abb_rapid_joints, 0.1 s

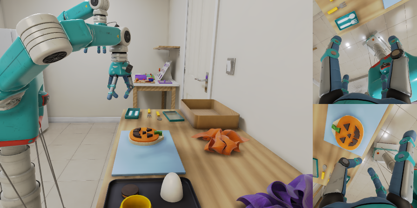R joints 120 83 -95 104 117 -93 -97, 431 -330 179, 2 0 -100, -77 63 -2, 23, tips 0 -18 123, 95 0 110, 0 19 123, -96 0 109. L joints 150 11 -119 34 -18 108 -42, 416 -51 344, 0 0 -100, 0 -100 0, 126, tips 0 73 123, 73 0 123, 0 -73 123, -73 0 123. Torso joints 333. Base. Camera 229 -1073 332, 42 88 -24, 90 -43 2
T_ROB_R: MoveAbsJ [120.4,82.6,-95.1,104.4,117.4,-92.9,-96.7], vmax, fine, tool0;
T_ROB_R: g_MoveTo 23.5;
T_ROB_R: Set_thumb [0.0,-18.3,123.2];
T_ROB_R: Set_index [95.0,0.0,109.7];
T_ROB_R: Set_middle [0.0,18.6,122.8];
T_ROB_R: Set_ring [-95.7,0.0,109.1];
T_ROB_L: MoveAbsJ [150.4,11.3,-118.8,33.8,-17.7,107.6,-42.3], vmax, fine, tool0;
T_ROB_L: g_MoveTo 126.1;
T_ROB_L: Set_thumb [0.0,72.7,123.1];
T_ROB_L: Set_index [72.8,0.0,123.1];
T_ROB_L: Set_middle [0.0,-72.8,123.1];
T_ROB_L: Set_ring [-72.8,0.0,123.1];
Set_torso [333.5];
Set_base [0.0,0.0,0.0];

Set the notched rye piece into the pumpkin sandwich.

T_ROB_R: MoveAbsJ [121.3,82.7,-95.3,104.3,118.1,-93.7,-96.7], vmax, fine, tool0;
T_ROB_R: g_MoveTo 23.1;
T_ROB_R: Set_thumb [0.0,-18.4,123.3];
T_ROB_R: Set_index [95.9,0.0,108.9];
T_ROB_R: Set_middle [0.0,18.7,122.8];
T_ROB_R: Set_ring [-97.0,0.0,108.4];
